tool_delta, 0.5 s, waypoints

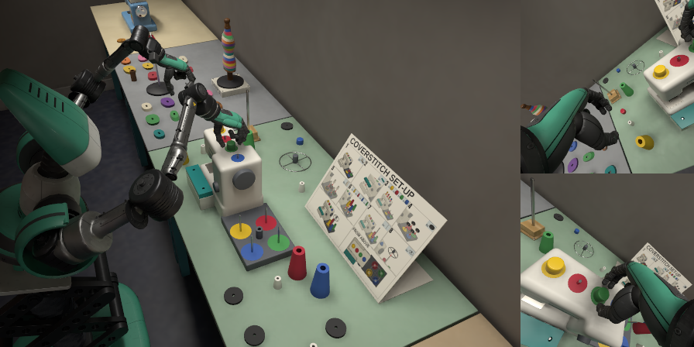R -96 756 1085, 1 100 0, 91 -1 41, 37, tips 15 21 124, 24 73 126, 7 73 125, -10 41 65, -21 40 59. L -280 695 1309, -1 100 1, -91 -1 -41, 42, tips 15 -19 124, 24 -75 125, 6 -75 126, -10 -40 66, -21 -39 60. Base. Camera 1008, 0 63 77, 100 0 0

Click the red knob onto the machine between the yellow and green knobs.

R394466453500500500501t500500500i500500500m500500500r500500500l500500501 L478428615500500500501t500500500i500500500m500500500r500500500l500500500 B500500500
